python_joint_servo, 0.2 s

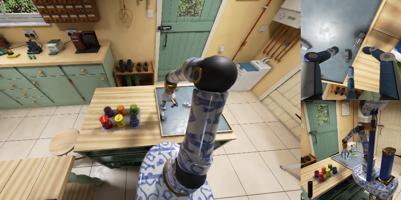R joints 14 23 15 113 -8 44 -73, 476 -9 119, 0 0 -100, 19 98 0, 68, tips 0 -42 146, 36 21 146, -36 21 146. Torso joints 582. Base. Head -4 50. Camera 17 145 742, 64 -5 -77, -8 -100 0
arm.servo_j([0.239, 0.409, 0.260, 1.975, -0.148, 0.770, -1.275])
arm.gripper.move(0.068)
arm.move_thumb(0.000, -0.042, 0.146)
arm.move_index(0.036, 0.021, 0.146)
arm.move_middle(-0.036, 0.021, 0.146)
torso.move(0.582)
base.move(0.000, 0.000, 0.000)
head.move(-0.077, 0.871)

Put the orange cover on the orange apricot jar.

arm.servo_j([0.319, 0.446, 0.216, 1.929, -0.146, 0.776, -1.314])
arm.gripper.move(0.069)
arm.move_thumb(0.000, -0.043, 0.146)
arm.move_index(0.036, 0.022, 0.146)
arm.move_middle(-0.037, 0.022, 0.146)
